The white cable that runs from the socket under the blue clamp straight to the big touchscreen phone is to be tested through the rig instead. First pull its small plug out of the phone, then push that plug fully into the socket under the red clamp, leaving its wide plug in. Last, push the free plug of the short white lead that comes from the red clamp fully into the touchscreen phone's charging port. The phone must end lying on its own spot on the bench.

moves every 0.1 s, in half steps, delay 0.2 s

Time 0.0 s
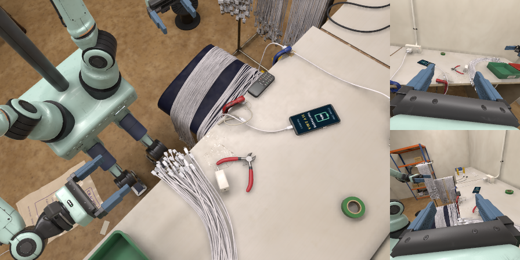C566 R434674296571512569570501428094e344637305 L471679412553516417416499446094e389624428

hold
R500494500 L500494500
R500482500e498484499 L500482500e492486509
R501464498e498464496 L501464498e487472512
R501446498e497448497 L501448498e484458515
R503436497e497442500 L503436497e479456508
R501438498e498442499 L501440498e485454505
R500440500e500442497 L500442500e490454502
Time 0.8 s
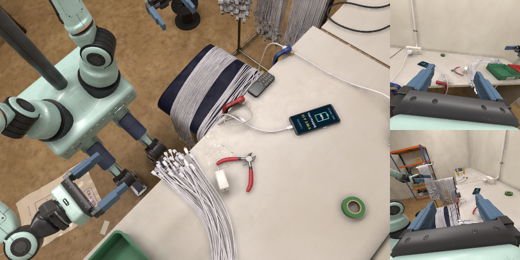C566 R434668296571512569570501428094e344632304 L471673412553515417416499446094e387620429

R501448498e500442494 L500448500e497452503
R501450498e501438493 L501448498e499452502
R500456500e502436491 L500454500e503450503
R499470502e505440491 L499468502e510452504
R497486503 Le507472504
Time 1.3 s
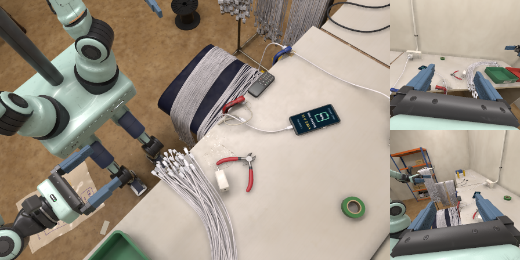C566 R434655296571512569570501428094e343619304 L471660412553515417416499446094e385610430

R499500502 L499498502
hold
hold
hold
hold
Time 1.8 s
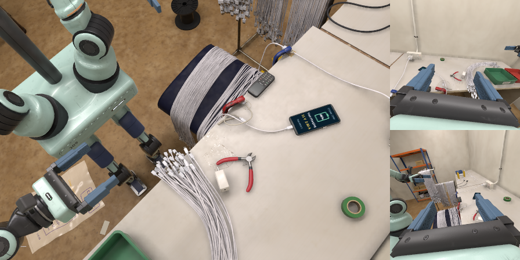C566 R434652296571512569570501428094e344612303 L470656412553516417416499446094e386604431

L516506500503498503500
L530514505506494505500
L559526512512490511500
L586536514518484516500
L615548518524480521500
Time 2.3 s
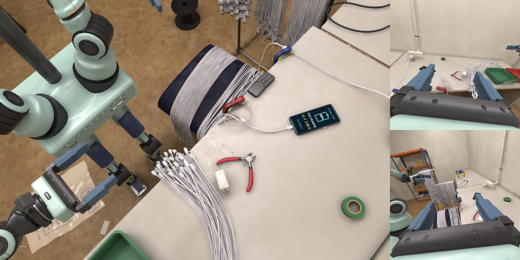C566 R434652297571512569570501428094e344612303 L474658413555518418417499444094e389603430

L630554518527476524500
L641558515527472524500
L645558510527470521500
L648558502525470517500
L647556493525470514500
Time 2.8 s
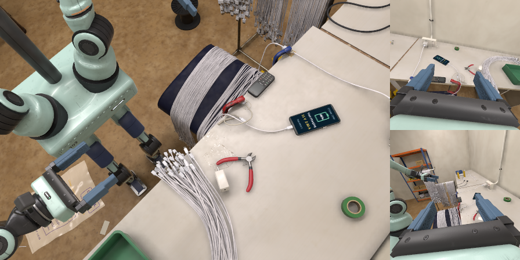C566 R434652296571512569570501428094e344612303 L500669416562542433427497431094e410602428

L645556480522470511500
L640554471518470510500
L635554458515468508500
L630554449513468506500
L623558435512466505500
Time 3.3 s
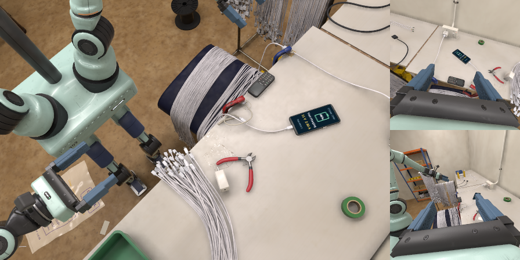C566 R434652296571512569570501428094e344612303 L529680413568557453442502419094e428606425

L616560426509466502500
L604564415506464502500
L591566412503464503500e583556426
L568562416500468503500e566552403
L549554423500472503500
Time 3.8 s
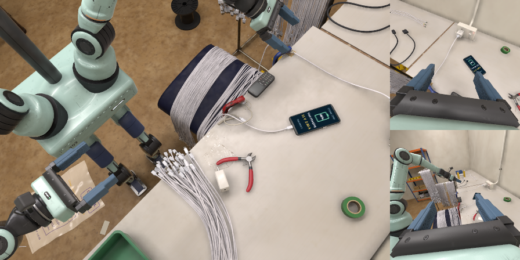C566 R434652296571512569570501428094e344612303 L555694399574563476464507407094e450615416

L538546429499474502500
L532554421497470503500
L526568406495466503500
L513586394495460506500
L497594391493458508500
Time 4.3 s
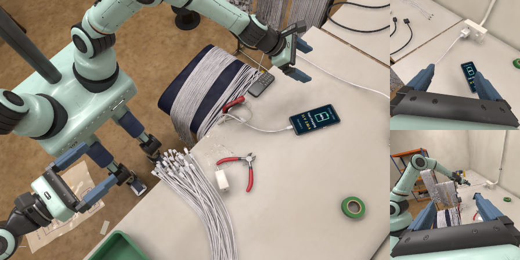C566 R434652296571512569570501428094e344612303 L567707382576565492485505401094e461627393

L482592402495458509500
L473584418495462509500
L472566438496472507500
L477548456498480506500e497542460
L487528475499488504500e497526476
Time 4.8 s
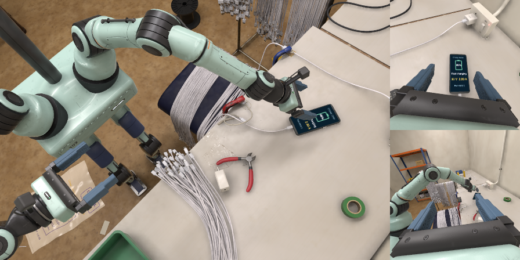C566 R434652296571512569570501428094e344612303 L566726360571570512516501401094e464645370

L494512489
L498504499
hold
hold
L509510502498500499500
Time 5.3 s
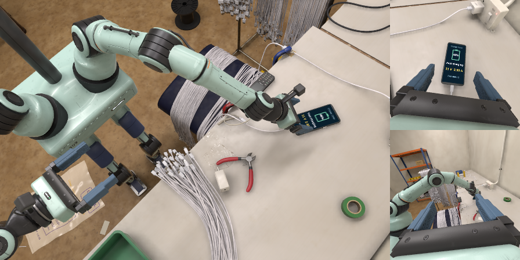C566 R434652296571512569570501428094e344611303 L563733354567572518525501403094e464650365

L516520503500498497500
L529538507
L536548508501498496500
L535552509501496496500
L529548504500498494500
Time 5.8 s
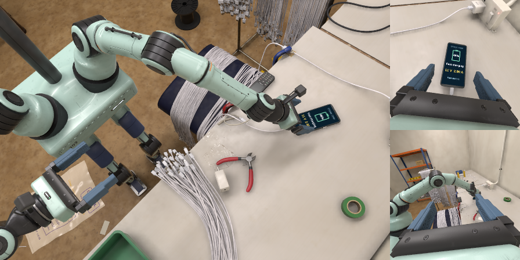C566 R434652296571512569570501428094e344611303 L565736355568571518526500403094e466654365

L517538502
L509530502
L503522500
L500516500
hold
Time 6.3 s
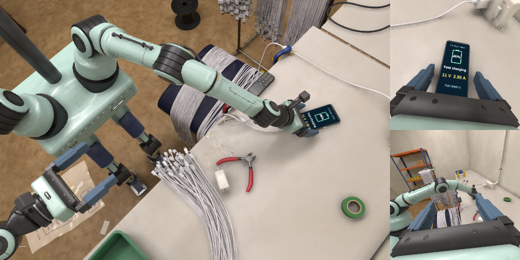C566 R434651296571512569570501428094e344611303 L571746356569569519528500404094e469666365

L500504500
R500500500
hold
hold
hold
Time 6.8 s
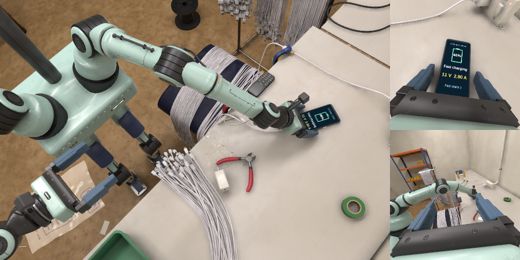C566 R434651296571512569570501428094e344611303 L571747356570569520527500404094e470668365

L500502500499500502460
L500502500499500502460
L500502500500500500460
L500502500500500500490
L500500500500500500490
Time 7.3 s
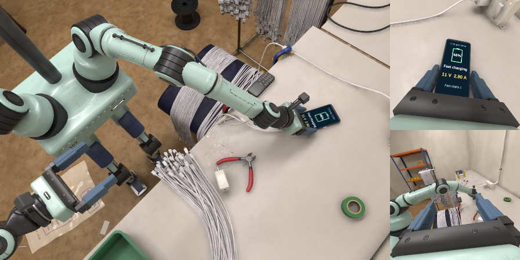C566 R434651296571512569570501428094e344611303 L571747356569569520527500404073e470668365

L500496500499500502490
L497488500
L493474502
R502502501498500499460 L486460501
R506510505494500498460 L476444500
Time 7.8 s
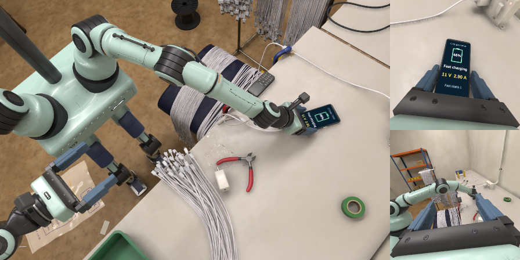C566 R434651296571512569570501428094e344611303 L571747356569570519527500404073e470667365

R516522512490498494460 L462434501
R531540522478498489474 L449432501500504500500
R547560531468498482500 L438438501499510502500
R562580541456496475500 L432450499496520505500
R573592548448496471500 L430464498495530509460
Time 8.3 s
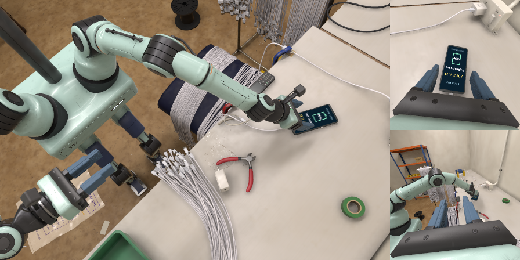C566 R438656299571515569570491429035e347612301 L563734356570570518526499403066e462649363

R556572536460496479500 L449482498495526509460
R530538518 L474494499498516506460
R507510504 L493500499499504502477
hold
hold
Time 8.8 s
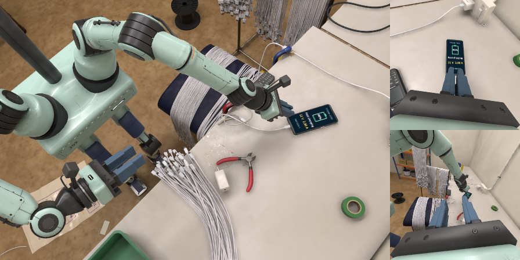C566 R449670306572522566569463438035e353615298 L553727356568573505510497401007e456637365

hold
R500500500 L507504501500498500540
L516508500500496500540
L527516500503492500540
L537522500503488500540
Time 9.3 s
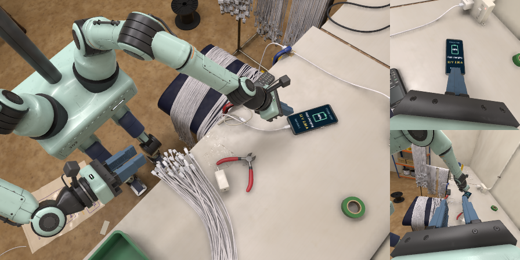C566 R449670306572522566569462438035e353615299 L553728356568573505511497401003e456637365

L544526499503486500540
L545524500503486500521
L545524500503486500500
L544526501501486498500
L538538502501490498500
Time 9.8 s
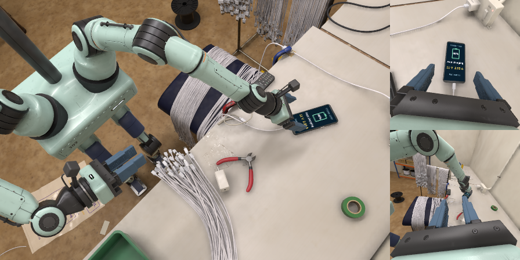C566 R449670306572522566568463437035e353615299 L560732356568573512519499402094e463646367

L531548504501492498500
L523554504
L519550503
L511542502
L506532500
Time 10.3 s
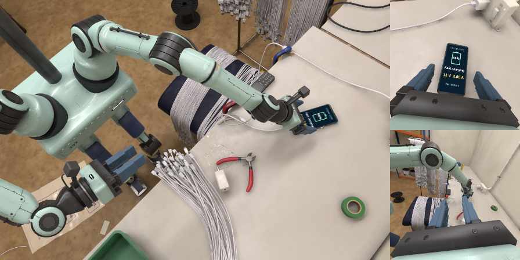C566 R449670306572522566568463437035e353615299 L568741356567572519527500404094e469659368

L500524500
L500516500
hold
hold
hold
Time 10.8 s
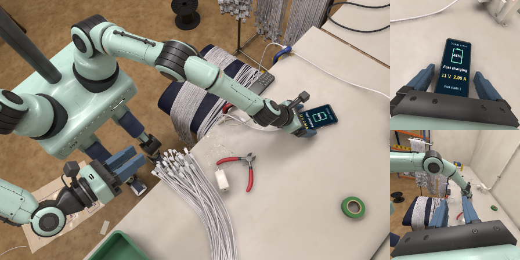C566 R449670306572522566568462438035e353615299 L570747357567572519527500404094e471666367

L500506500
L500504500500500500460
L500504500500500500460
L500504500499502502460
L500504500499502502490
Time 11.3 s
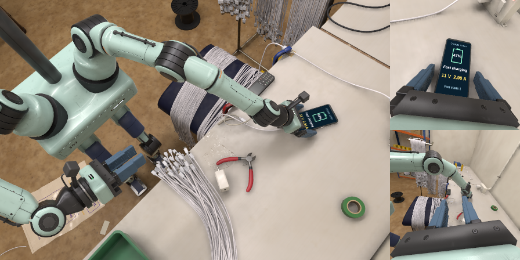C566 R449670306572522566568463438035e353615299 L570747357567572519527500404083e471666367

L500502500499500502490
L498496499499500502490
L496488499
L490472499
L484454500500500500500
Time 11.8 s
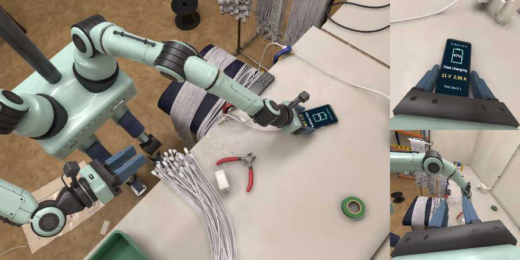C566 R449670306572522566568463438035e353615299 L570747357567572519527500404073e471666367

L470436501
R502502501498500499500 L455426500500502500500
R506510505494500498500 L441426501499508502500
R516522512488498492500 L429436499497516503500e446400498
R531540522478498489500 L426454496496530507500e448406511
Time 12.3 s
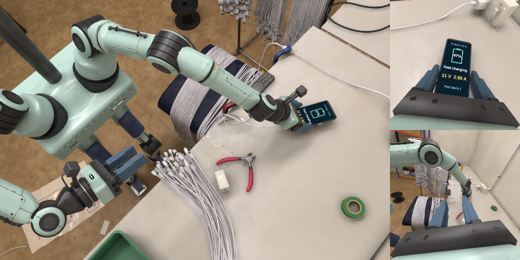C566 R449670306572522566568462438035e353615299 L565737356567572518526499403073e467654367

R547560531468498482500 L425472495494540510500
R562578541457496476500 L426486494491550513500
R573592548448496471500 L423496494490556515500
R578600550444496470500 L421500490487560515500
R580600551444496470500 L421502490487560515500
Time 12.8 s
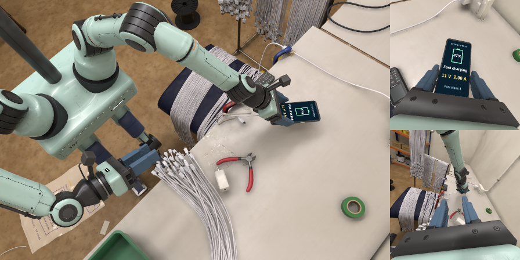C566 R457680311574526563565445447035e359618296 L549728356565576499503496400073e457633371

R573592548447496472500 L429498491488554514500
R565582541453498475500 L437494493491548511500e512478601
R562576538459498477500 L440492493489546509500e500484561
R568576541463498478500 L430496492489552512500e494486537
R574578543466498481500 L423498494490556515500e495490530
